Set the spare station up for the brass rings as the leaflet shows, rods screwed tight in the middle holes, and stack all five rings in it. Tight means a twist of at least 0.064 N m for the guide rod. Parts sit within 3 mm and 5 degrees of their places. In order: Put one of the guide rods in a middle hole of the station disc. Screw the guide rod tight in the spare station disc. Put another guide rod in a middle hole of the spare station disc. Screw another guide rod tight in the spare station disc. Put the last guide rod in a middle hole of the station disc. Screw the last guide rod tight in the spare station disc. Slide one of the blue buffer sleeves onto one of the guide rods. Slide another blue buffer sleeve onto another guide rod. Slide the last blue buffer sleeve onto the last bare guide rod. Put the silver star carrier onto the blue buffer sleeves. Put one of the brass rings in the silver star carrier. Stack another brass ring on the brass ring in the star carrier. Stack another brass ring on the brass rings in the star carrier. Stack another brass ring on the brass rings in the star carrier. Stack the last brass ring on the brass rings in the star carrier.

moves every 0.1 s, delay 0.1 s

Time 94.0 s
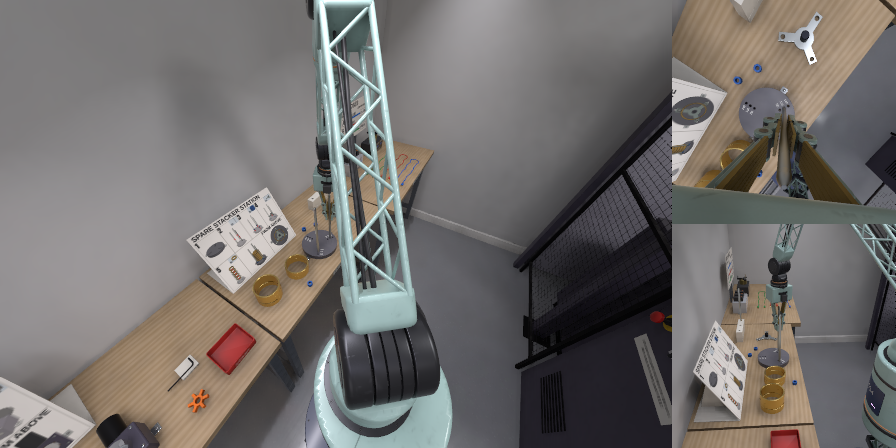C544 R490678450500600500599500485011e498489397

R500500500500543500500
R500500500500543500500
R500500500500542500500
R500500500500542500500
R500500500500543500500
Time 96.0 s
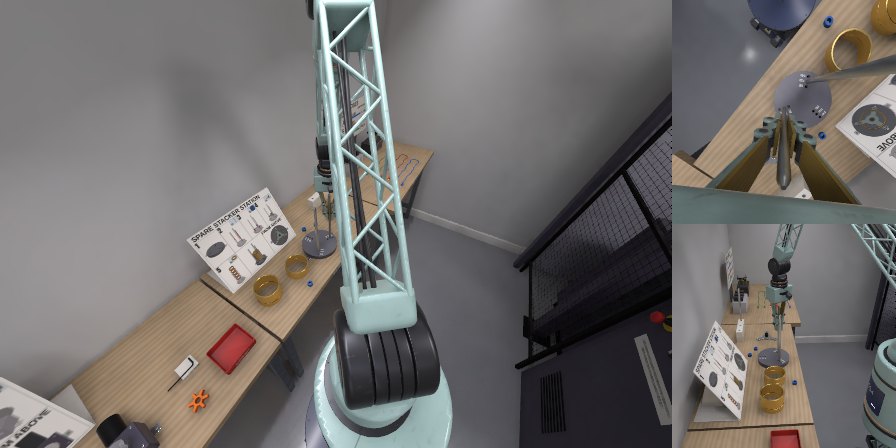C544 R490678450500600500400500507011e498489397

R500500500500542501500
R500500500500543501500
R500500500500543500500
R500500500500543500500
R500500499500543500500
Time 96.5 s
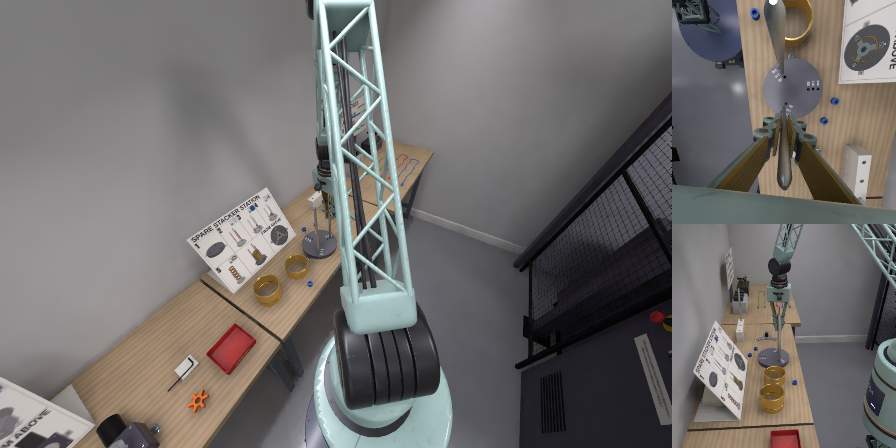C544 R490678450500600501433500574011e498489397

R500500499500543501500
R500500500500542501500
R500500500500542501500
R500500500500543500500
R500500500500542500500
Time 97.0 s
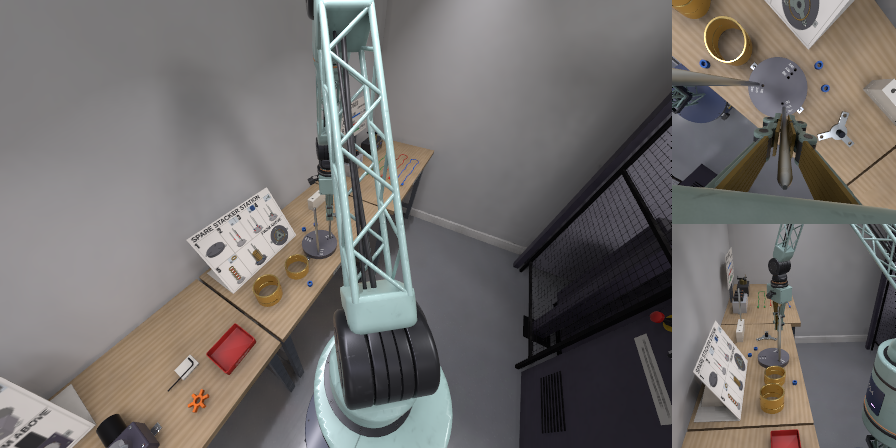C544 R490678450500600500495500600011e498489397

R500500500500542500500
R500500500500543500500
R500500500500543500500
R500500500500542500500
R500500500500539500500
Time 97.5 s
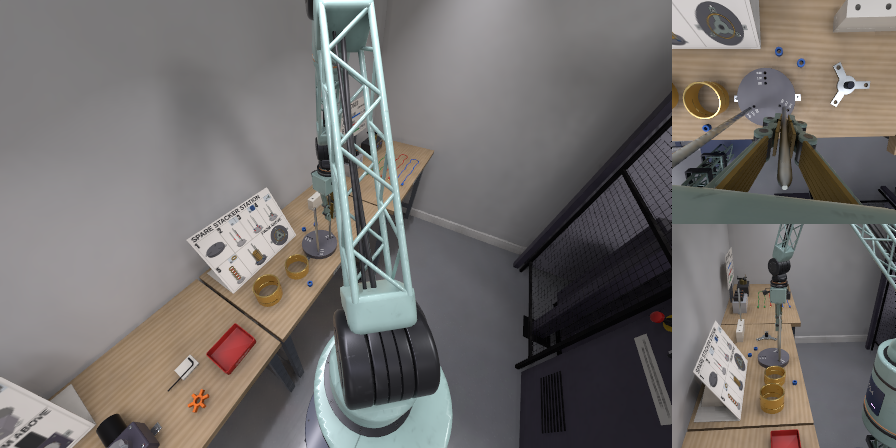C544 R490679450500600500572500569011e498489397

R500500500500526500500
hold
hold
hold
R500500500500500500514
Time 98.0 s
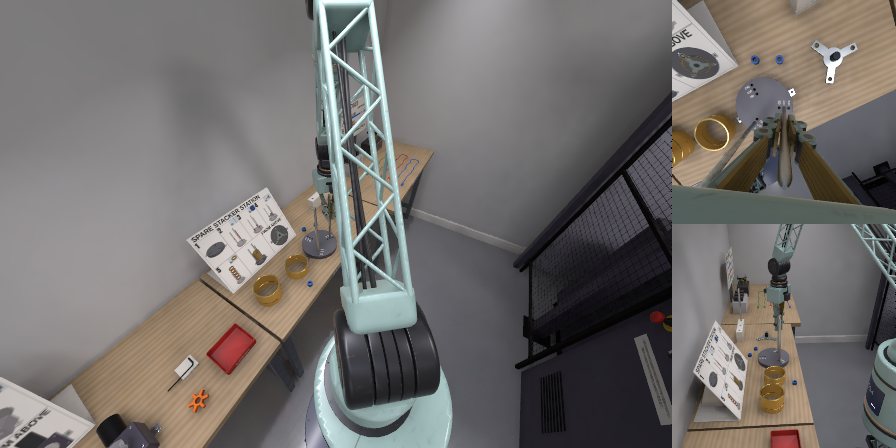C544 R490679450500600500592500538011e498489397

R500500500500500500508
hold
hold
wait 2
R500500500500491500500
R500500500500475500500
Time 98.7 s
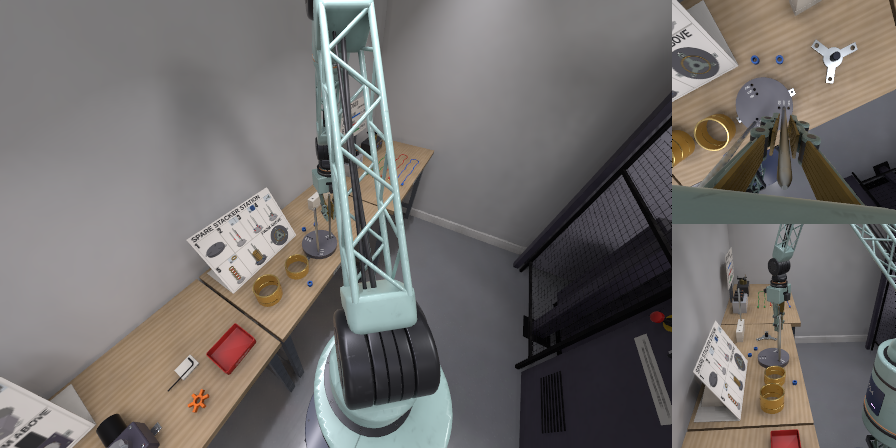C544 R490679450500600500592500538019e498489397

R500500500500462500500
R500500500500457500500
R500500500500456500500
R500500500500457500500
R500500500500457500500
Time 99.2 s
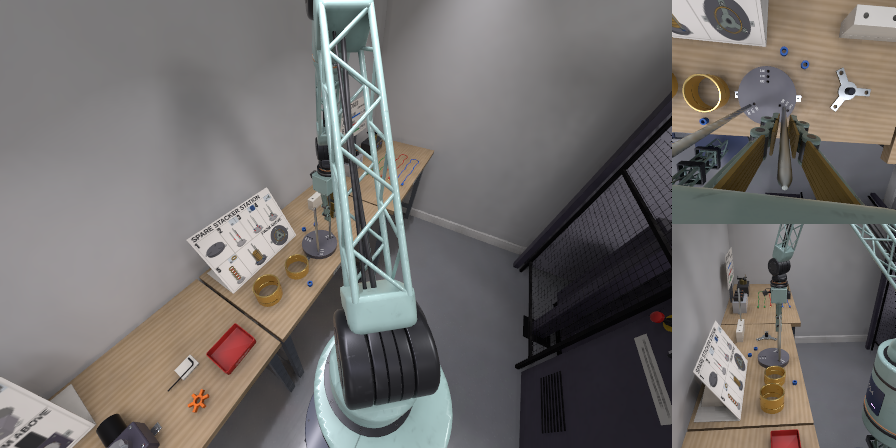C544 R490679450500600500553500585019e498489397

R500500500500457500500
R500500500500457500500
R500500500500458500500
R500500500500457500500
R500500500500457500500
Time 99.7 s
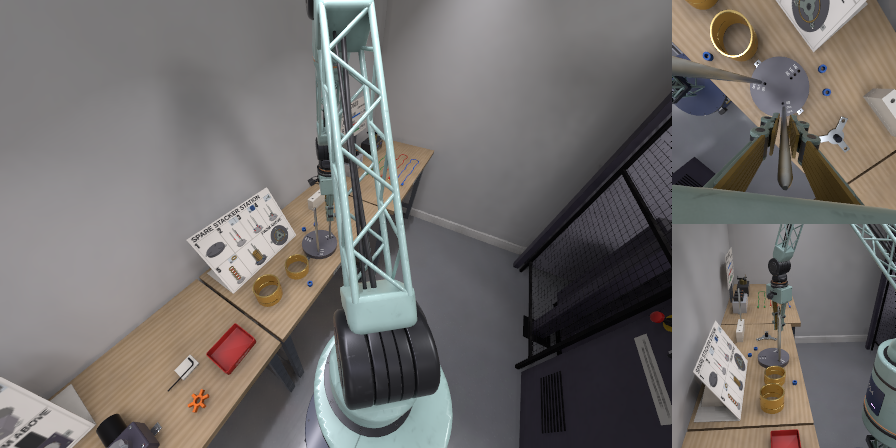C544 R490679450500600501479499598019e498489397

R500500500500457500500
R500500500500457500500
R500500500500457500500
R500500500500457499500
R500500500500458499500
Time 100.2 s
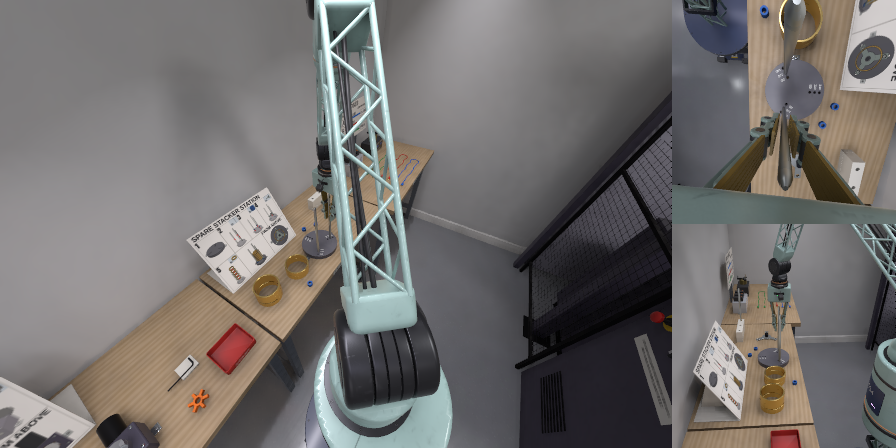C544 R490679450500600500416499555019e498489397

R500500500500458500500
R500500500500457500500
R500500500500457500500
R500500500500457500500
R501500500500457500500
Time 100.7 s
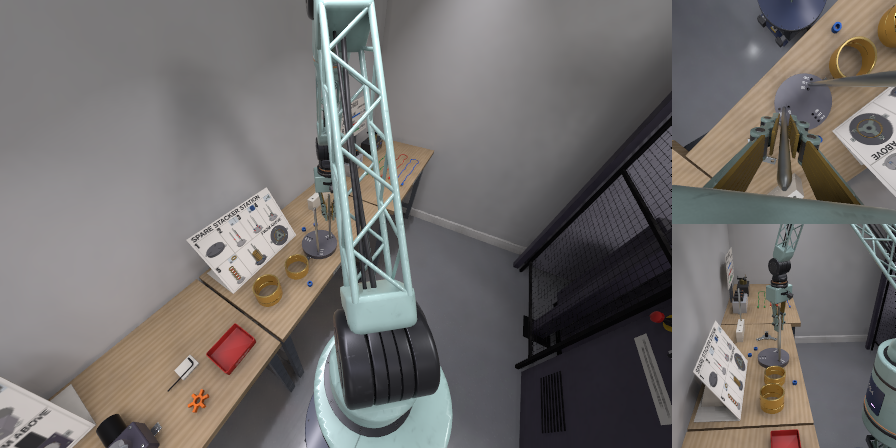C544 R490679450500600500402500481019e498489397

R500500500500458500500
R499500500500457500500
R500500500500457499500
R501500500500457499500
R500500500500457500500
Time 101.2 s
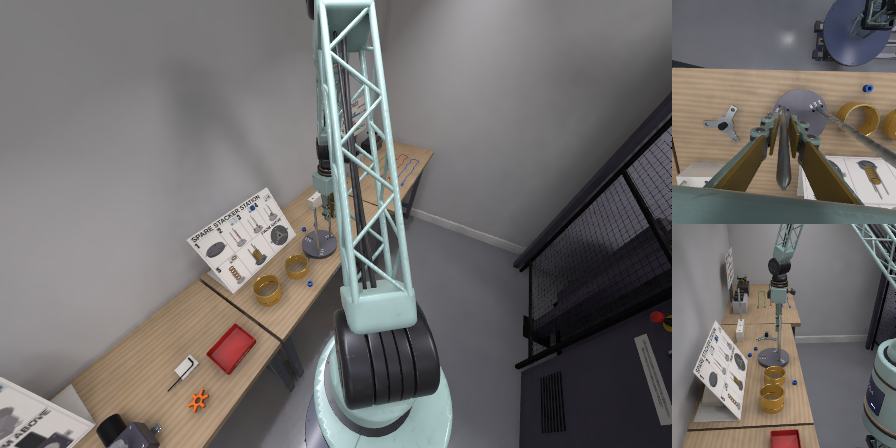C544 R490679450500600500443500418019e498489397

R500500500500457500500
R500500500500458500500
R499500500500467500500
R500500500500483500500
hold
